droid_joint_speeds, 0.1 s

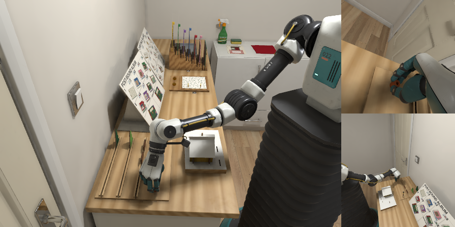R joints 39 -2 52 27 -67 -55, 603 -124 37, 0 0 -100, 64 77 0, 8, tips 15 35 124, 24 55 126, 6 59 125, -10 40 63, -21 39 56. Torso joints 457. Base. Camera 793 474 810, -31 -76 -57, -92 38 0

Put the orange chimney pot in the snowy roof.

[-0.32, 0.03, 1.05, -0.07, -0.66, 0.31, 1.00, 0.000, 0.000, 0.000, 0.000, 0.000, 0.000, 0.000, 0.000, 0.000, 0.000, -0.001, -0.012, 0.000, 0.000, 0.000, 0.000, 0.000, 0.000, 0.00]
